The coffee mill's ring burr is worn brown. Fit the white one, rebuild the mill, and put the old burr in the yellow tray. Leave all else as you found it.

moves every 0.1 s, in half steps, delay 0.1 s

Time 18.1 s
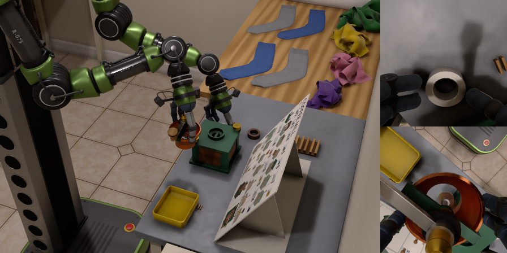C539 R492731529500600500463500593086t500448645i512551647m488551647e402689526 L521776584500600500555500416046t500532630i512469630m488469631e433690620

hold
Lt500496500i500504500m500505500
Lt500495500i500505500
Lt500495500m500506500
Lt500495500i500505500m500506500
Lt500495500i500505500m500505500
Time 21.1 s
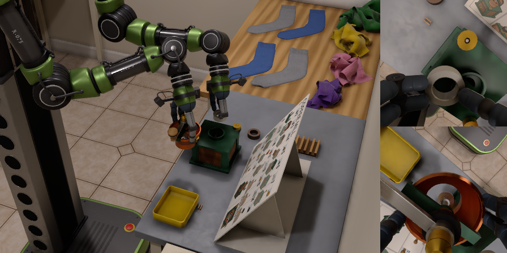C539 R492731529500600500463500593086t500448645i512551647m488551647e402689526 L518744559500600501515501401030t500524629i512476631m488478631e437689615

L483526452
L492520478
L495512494
Lt500493497i500505498m500505498
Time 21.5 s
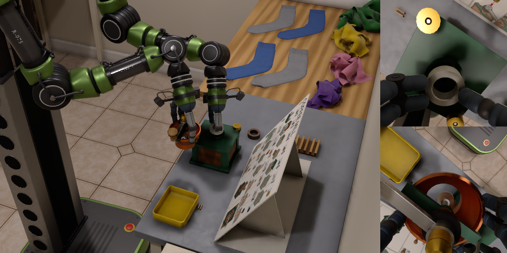C539 R492731529500600500463500593086t500448645i512551647m488551647e402689526 L516748551500600501506501400030t500524629i512476631m488478631e440688611

hold
L497500500
hold
hold
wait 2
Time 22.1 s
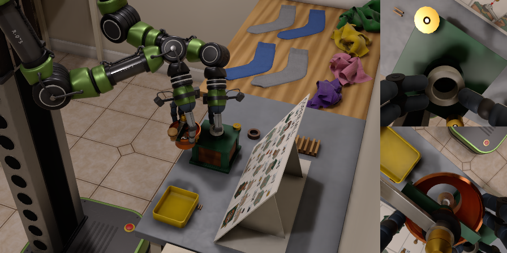C539 R492731529500600500463500593086t500448645i512551647m488551647e402689526 L516749551500600500506500400030t500524629i512476631m488478631e440688611

L498498501
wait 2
L498498501
L497500503
L497502503
L497504503
L497506503
L496508501
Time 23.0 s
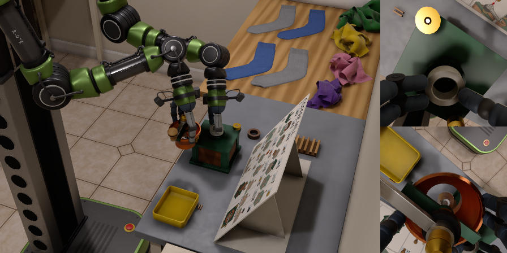C539 R492731529500600500463500593086t500448645i512551647m488551647e402689526 L516750551500600500506500400030t500524629i512476631m488478631e440688611

L497514500
L497516500
L497516500
L498514501t500494497i500504499m500504498
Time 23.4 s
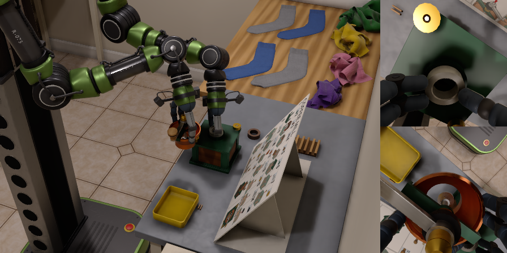C539 R491731529500600500463500593086t500448645i512551647m488551647e402689526 L515752551500600500506500400030t500524629i512476630m488478631e440688611

Rt500540494 Lt500498499i500501500m500502499
Lt500501500i500499500m500499500
L498500501t500503500i500498500m500498500
Lt500504500i500496500m500496500
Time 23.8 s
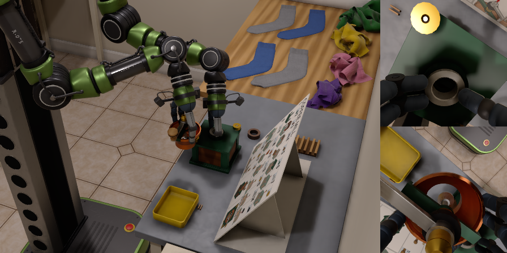C539 R492731529500600500463500593086t500448645i512551647m488551647e402689526 L516753551500600500506500400030t500524628i512475631m488477631e440688611

Lt500505501i500496500m500495500
Lt500504500
Lm500497500
Lt500501501
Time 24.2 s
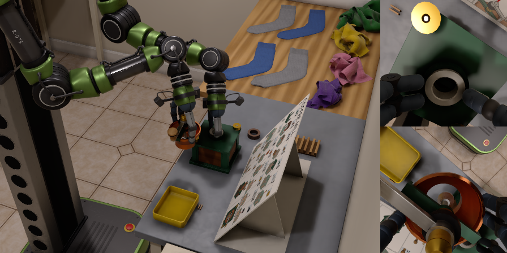C539 R492731529500600500463500593086t500448645i512551647m488551647e402689526 L516753551500600500506500400040t500529629i512471631m488472631e440688611

Lt500501501
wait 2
L497492500
R498496501 L501482502t500502500i500498500m500498500
R508496509 L512470505500498500500
R523494522 L531460513500494500500
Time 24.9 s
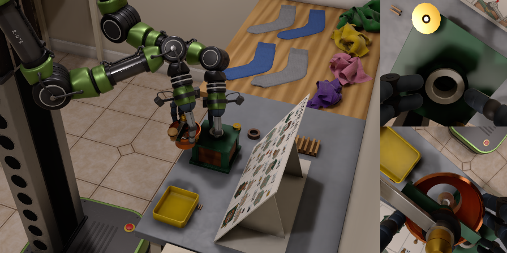C539 R492731529500600500463500593086t500448645i512551647m488551647e402689526 L516752551500600500506500400043t500531630i512471631m488471631e440688611

R548492543 L563462526498486501500
R571492561 L594472539497478503500
R588494575 L617492551496470501500
R596500582 L623514561494464499500
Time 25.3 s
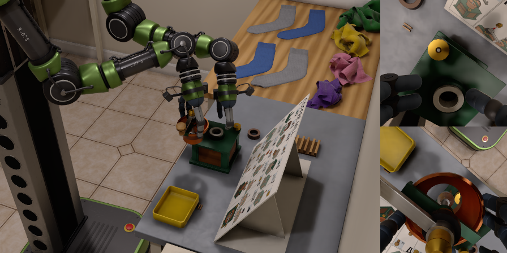C539 R499730536500600500463500593086t500448645i512551647m488551647e409687528 L526747555499600499514499401045t500532630i512469631m488469631e445686611

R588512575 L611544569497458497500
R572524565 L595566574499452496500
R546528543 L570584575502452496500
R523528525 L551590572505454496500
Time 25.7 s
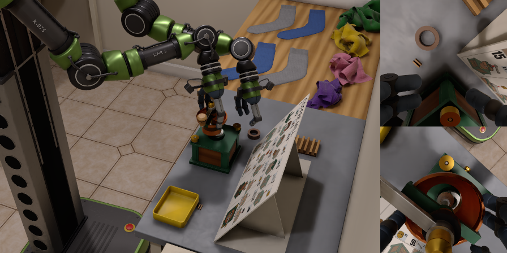C539 R513733548499600499463500593086t500448645i512551647m488551647e423680535 L544754566499600497536498407045t500532630i512469631m488469631e456682611

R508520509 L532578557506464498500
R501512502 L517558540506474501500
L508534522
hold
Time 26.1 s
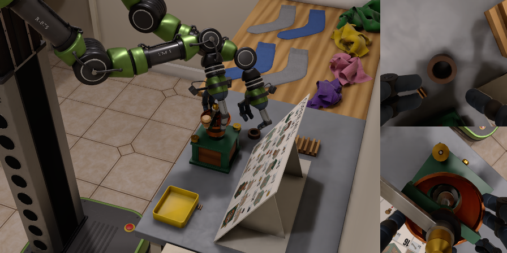C539 R516737550500600500463500593086t500448645i512551647m488551647e427677537 L550766575500600500553500415045t500532630i512469631m488469631e462679612

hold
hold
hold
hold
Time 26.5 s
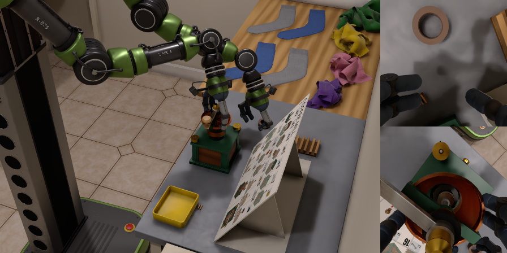C539 R516737550500600500463500593086t500448645i512551647m488551647e427677537 L550768576500600500555500416045t500532630i512469631m488469631e463678612

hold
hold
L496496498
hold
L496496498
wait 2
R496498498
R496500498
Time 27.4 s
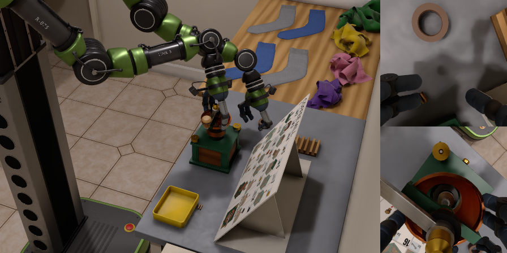C539 R516737550500600500463500593086t500448645i512551647m488551647e427677537 L550767576500600500555500416045t500532630i512469631m488469631e463678612

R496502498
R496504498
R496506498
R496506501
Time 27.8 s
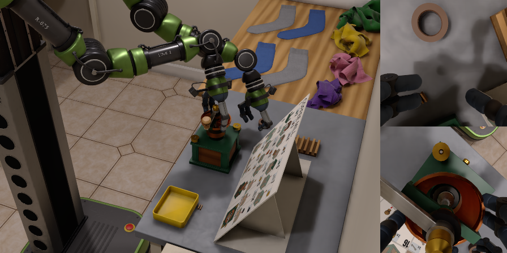C539 R516738550500600500463500593086t500448645i512551647m488551647e427677537 L550767576500600500555500416045t500532630i512469631m488469631e463678612

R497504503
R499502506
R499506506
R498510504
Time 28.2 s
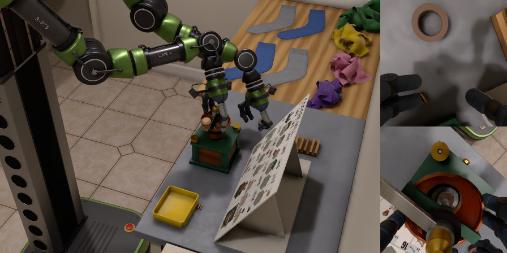C539 R516739550500600500463500593086t500448645i512551647m488551647e427677538 L550767576500600500555500416045t500532630i512469631m488469631e463678612

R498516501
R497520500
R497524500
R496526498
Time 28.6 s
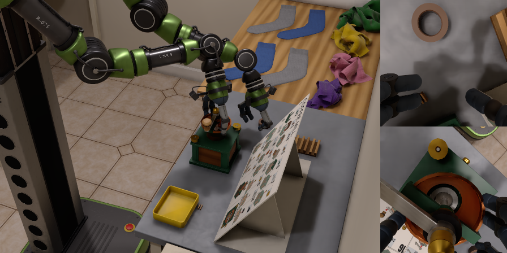C539 R516742551500600500463500593086t500448645i512551647m488551647e428677538 L550767576500600500555500416045t500532630i512469631m488469631e463678612

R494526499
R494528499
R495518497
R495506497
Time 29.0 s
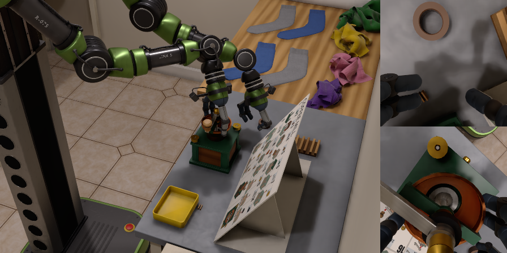C539 R516743551501600500463500593086t500447645i512551646m488550646e429676538 L550767576500600500555500416045t500532630i512469631m488469631e463678612

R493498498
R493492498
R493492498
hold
